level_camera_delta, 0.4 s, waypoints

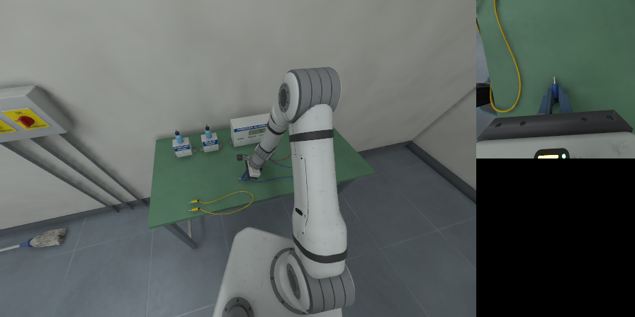R 35 721 442, -36 93 -3, -10 0 100, 12. Base. Head 16 52. Camera 736, 0 78 62, 100 0 0

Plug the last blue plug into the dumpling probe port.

R500493502500500500489 B500500500 E499500
